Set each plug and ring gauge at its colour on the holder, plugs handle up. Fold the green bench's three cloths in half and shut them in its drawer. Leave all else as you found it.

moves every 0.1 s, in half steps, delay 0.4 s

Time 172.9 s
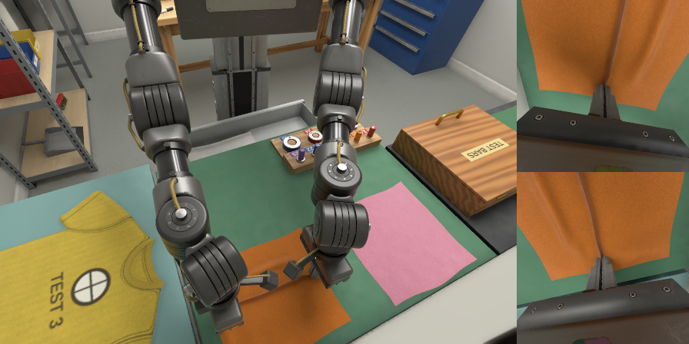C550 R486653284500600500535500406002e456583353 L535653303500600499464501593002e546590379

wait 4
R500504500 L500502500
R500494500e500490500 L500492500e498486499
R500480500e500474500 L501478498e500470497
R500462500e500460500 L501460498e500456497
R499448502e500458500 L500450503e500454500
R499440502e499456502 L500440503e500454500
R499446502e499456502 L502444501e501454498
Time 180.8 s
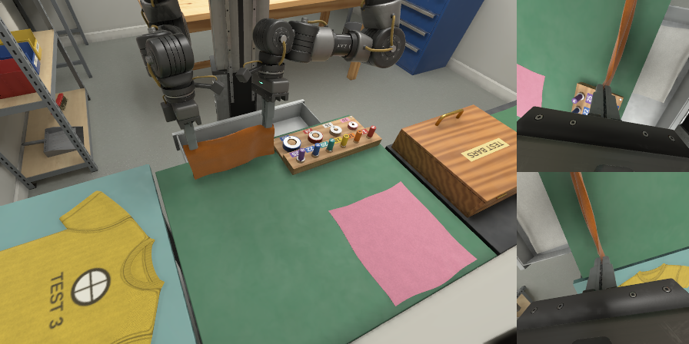C550 R462623372508598482541481411002e440588453 L509623393498595470456526586002e583585431

R488506561506500502500 L488508561506500499500
R490514558506500502500 L487514559
R492530542503500502500 L492530542505500497500
R494548523 L497546523507502495500
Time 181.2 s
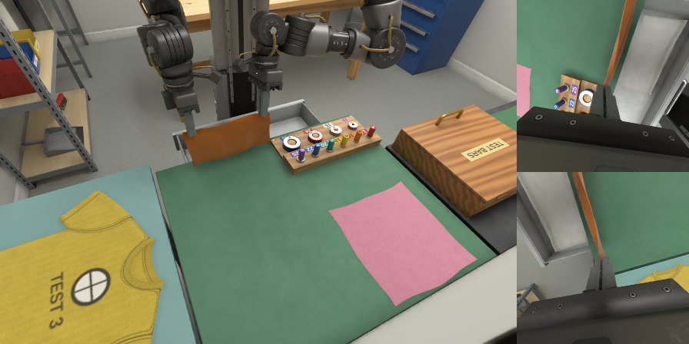C550 R459624385506599486541485410002e436585464 L506624406498596472457525587002e583585429

R498554506 L499554507508500493500
R502550497 L502550497505500494500
R505544491 L503544492505500494500
R506540489 L506538489505500494500
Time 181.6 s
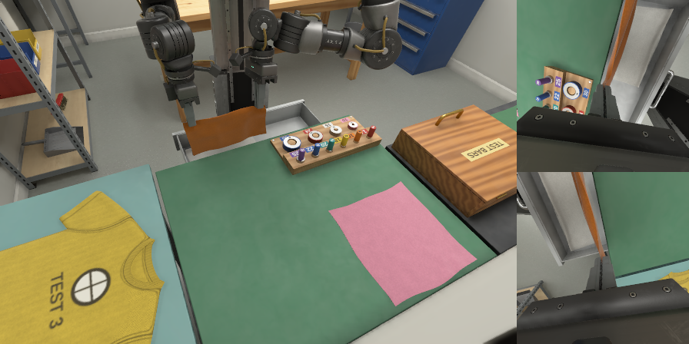C550 R457628397504599489542489410002e425581471 L504628418500597476457522588002e581586432

R507532488498500499500 L506532489504500495500
R506526489 L506526489504500495500
R503522492 L505520491
R502518494 L502516494502500497500
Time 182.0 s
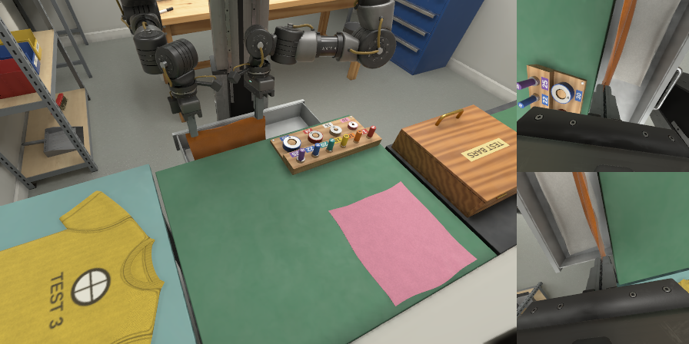C550 R457637396504599490541489410002e416583466 L504638417504598479458520588002e579587435

R502510497 L502510497
hold
hold
hold
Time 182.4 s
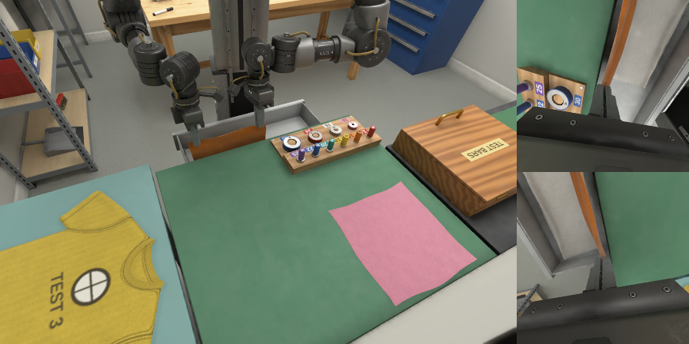C550 R458644394504599489541488410002e407584456 L505644415507598482459519589002e578588439

hold
hold
hold
L501498498
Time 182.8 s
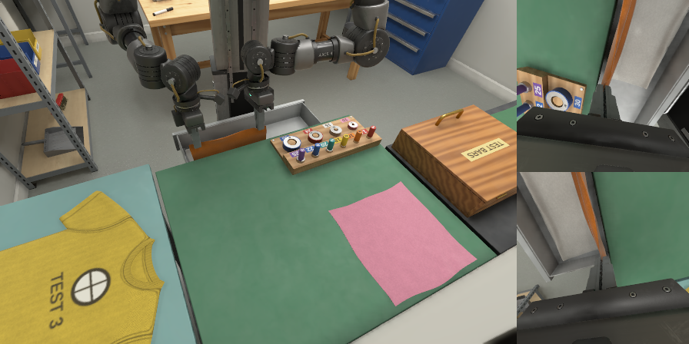C550 R458645394505599489541488410002e405584455 L505645415508598483459519589002e577588439

hold
hold
hold
hold
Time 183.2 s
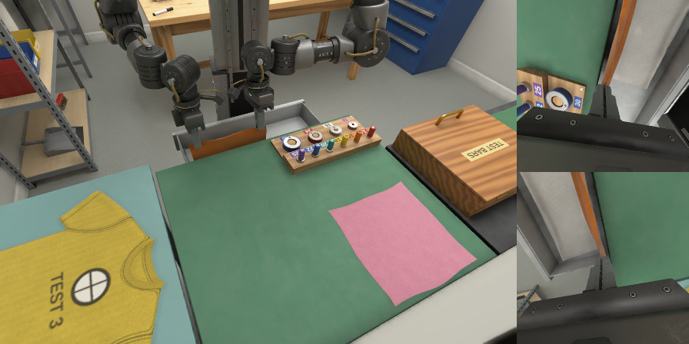C550 R458645394505599489541488410002e405584455 L505645415508598483459519589002e577588439

hold
hold
hold
hold
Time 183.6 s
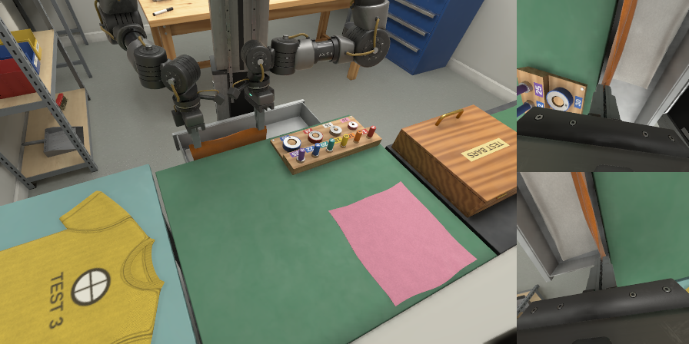C550 R458645394505599489541488410002e405584455 L505645415508598483459519589002e577588439

R500506500 L499506502
R499512502500500497500 L499514504
R496516505 L497518508
R497518510 L493520512
R495520513 L492520517
R492520519498500499500 L492518519
R491518521 L492516519
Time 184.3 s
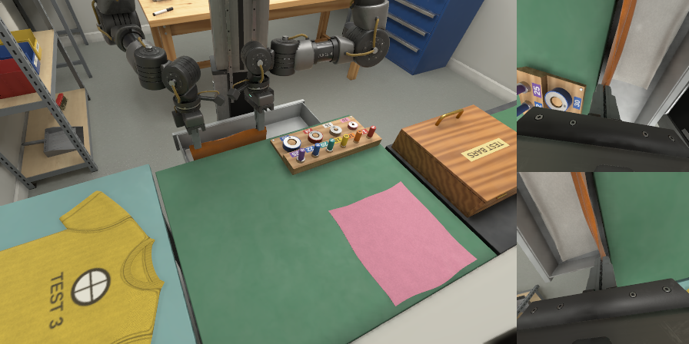C550 R458646394505599489541488410002e403584453 L505646415508598483459519589002e577588439

R490518520e450482451 L491516518
R491518521e464484459 L490518520
R491518521e467484464 L491518521
R493520522e474486472 L492518519
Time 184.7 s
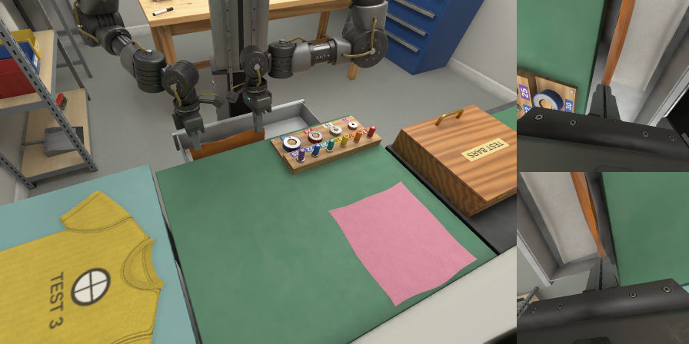C550 R457650397505599488541487410002e388580441 L504651419508598483459519589002e576588438

R491518521e480488474 L492518519
R491518521498500499500e483490479 L492518519
R491520518e487492485 L492520519
R492520519 L491520518
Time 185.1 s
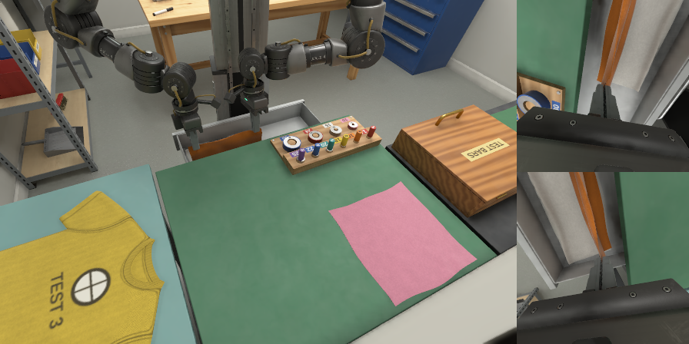C550 R455654401506599488541487410002e383577434 L502654422508598483459519589002e574588438

R492518517 L492520519
R491520518 L492518519
R492520517 L494518518
R492520517 L492520517
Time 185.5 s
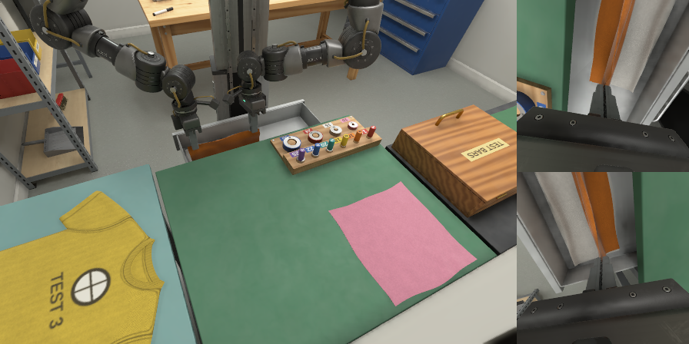C550 R453658405506599487541486410002e379575430 L500658426508598483459519589002e572589438

R492520517498500499500 L492522517
R492520519 L494520518
R492520519 L491520518
R494520518499500502500 L491520518
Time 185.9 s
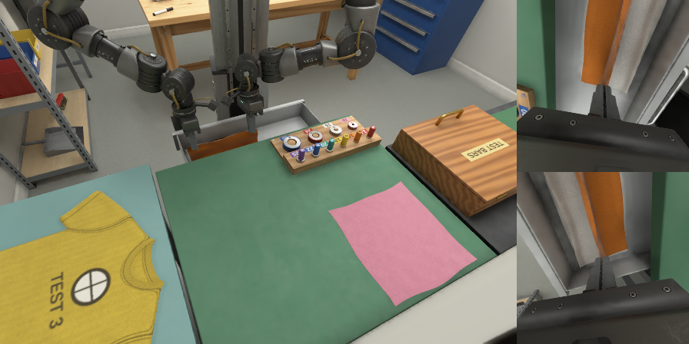C550 R451663409506599487541486410002e379575429 L498663431508598483459519589002e568589438

R492520517 L494520518
R493518515 L495518516
R493518515 L493518515
R496514512498500499500 L494514511
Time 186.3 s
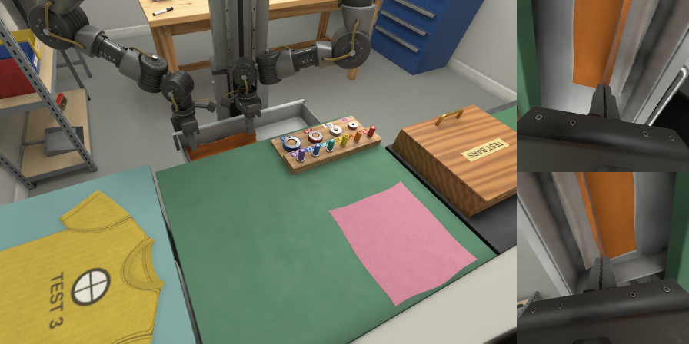C550 R449667413507599486541485410002e379575430 L496667434508598483459519589002e565590439

R495510509 L495510509
hold
R499502502 L500502503
hold
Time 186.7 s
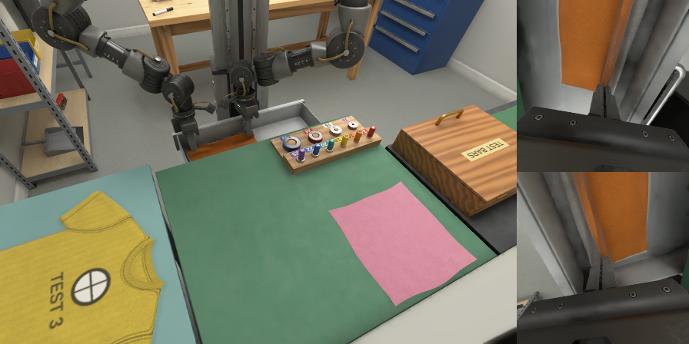C550 R448671416506599486541485410002e379575431 L495671437508598483459519589002e563590440

hold
R501500498500500500518 L500500500500500500518
hold
hold
hold
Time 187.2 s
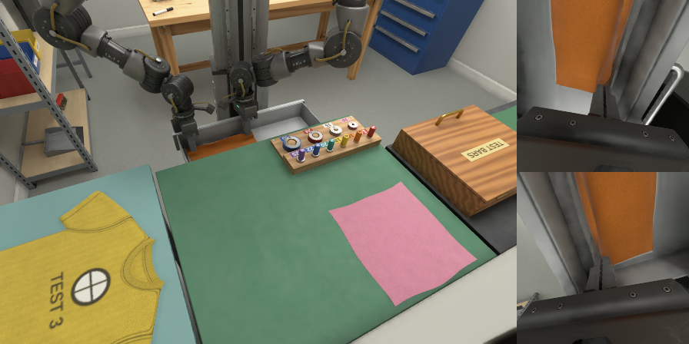C550 R447672417507599485541484410002e379575432 L494672438508598483459519589002e562590441

hold
hold
hold
hold
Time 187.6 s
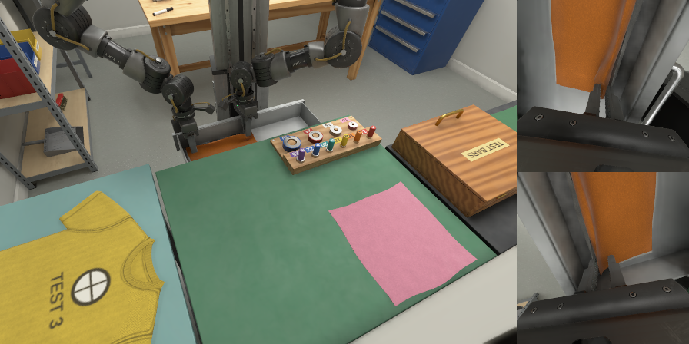C550 R448672417507599485541484410020e380576432 L494672438508598483459519589018e562590441

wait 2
R498496503504500501500 L500494503504500501500
R498490506508500503500 L499488504508500503500
R497484508509500505500 L497484508511500506500
R497480508511500506500 L496482505513500505500
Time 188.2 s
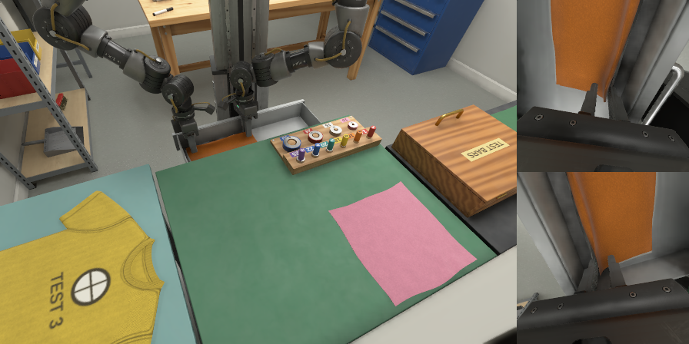C550 R448672417507599485541484410020e380576432 L494672438508598483459519589020e562590441

R498476503509498505500 L500476503512500504500
R501472498 L501472498
R502470497502500501500 L502468494503500502500
R503468492 L505468491
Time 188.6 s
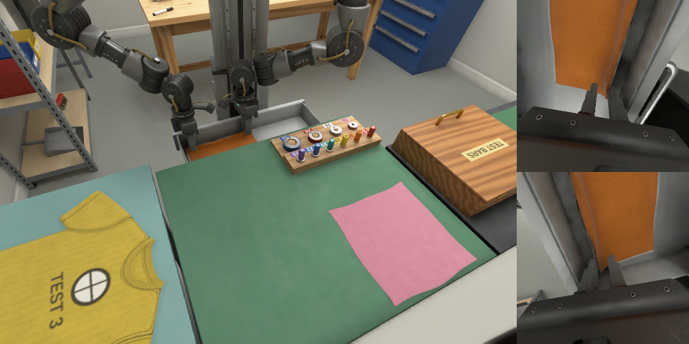C550 R447670418505599489541488410020e379575432 L494670439506599488459514590020e564590444

R505466491 L505468491
R506466489 L506466489
R507468488 L505468487498500499500
R507468485 L505468487
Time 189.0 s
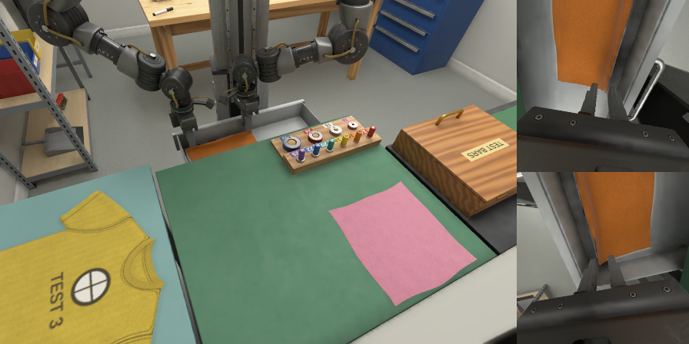C550 R447664418503600494542493409020e377574432 L494664439503600494458507591020e568590449

R507470485 L507470485498500499500
R508472483498500499500 L508472483
R510474485 L506474482498500499500
R507476485 L505476487
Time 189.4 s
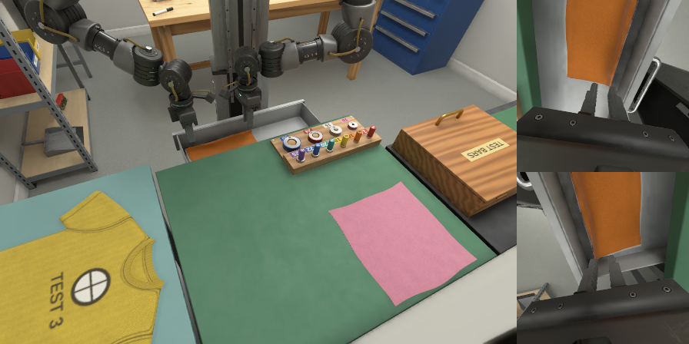C550 R448658416503600494542493409020e376573433 L495657437503600494458507591020e570590449

R505480491 L506480489
R503484492 L503484492
L502492497497500500500
hold
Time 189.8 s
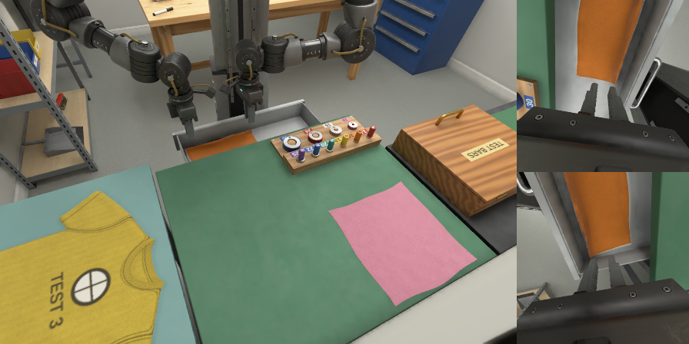C550 R450651412503600493542492410020e378574438 L497651434503600493459508591020e571590449

R500500497 L501500498
R500500497498500499500
hold
hold
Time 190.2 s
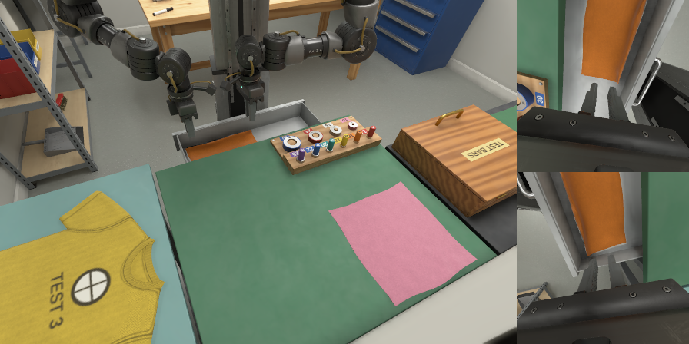C550 R450648411503600493542492409020e382575446 L497648432503600491459509591020e573590447

hold
B500500501
B500500509
B500500523
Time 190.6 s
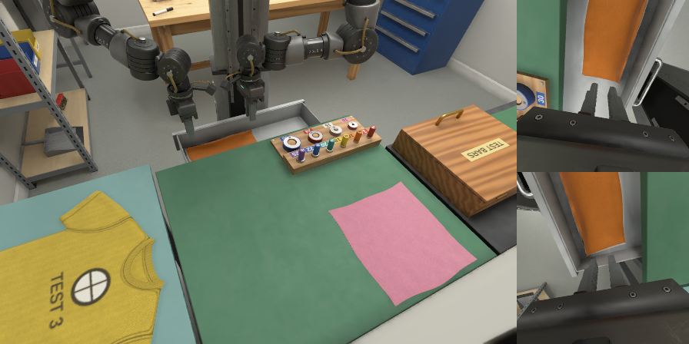C550 R450648410504600492542491410020e380575443 L497648432503600491459509591020e573590447

B500500539
B500500554
R503498500 B500500563
B500500570
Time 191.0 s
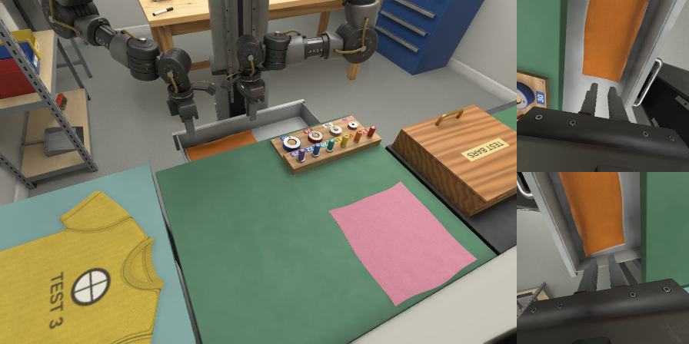C550 R452648409504600492544491411020e380575440 L498648432504600491456509589020e573590450

B499500569
B499500567
B499500558
B500500547
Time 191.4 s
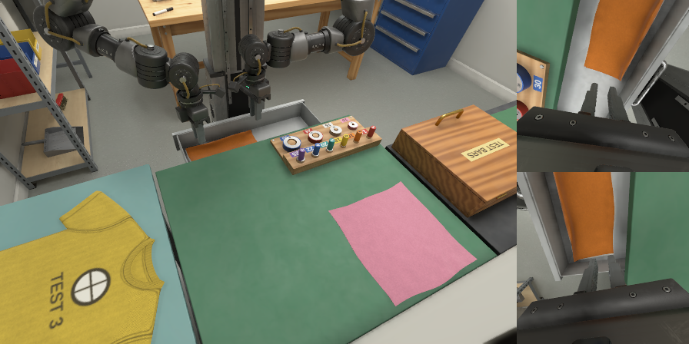C550 R460648403505600493557491418020e384575426 L502648433505600492443509582020e573590460

B499500533
B499500516
R498500501
hold
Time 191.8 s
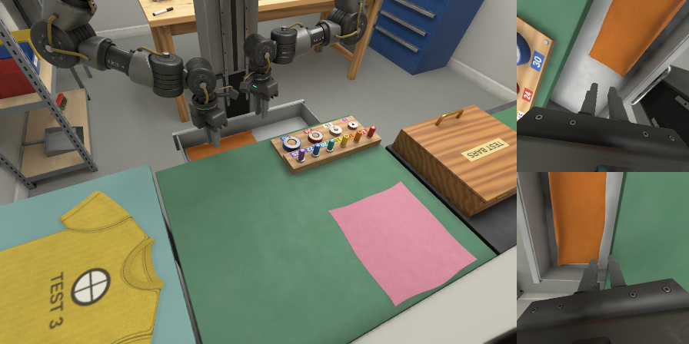C550 R472648398506600494572491432020e394575403 L507648436506600493428509569020e571590478

R499500498
hold
hold
R509492495499504498500 L512492493498504501500
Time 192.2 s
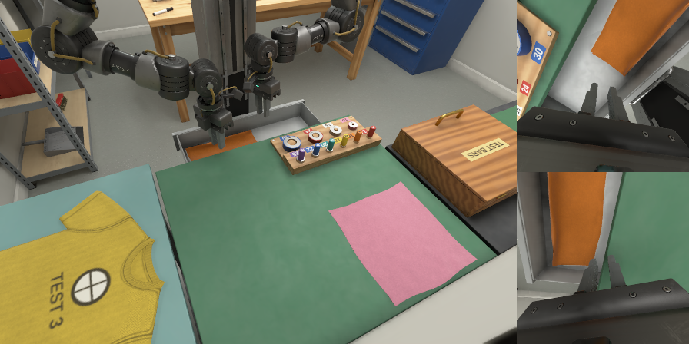C550 R473648398507600494574491434020e395575400 L508648436507600493426509566020e570590480

R517486493498508496500 L525486487498508501500
R524478489498512496500 L539480479496510502500
R533474485496514497500 L547474474496514502500
R538470482495518496500 L560470468494516501500
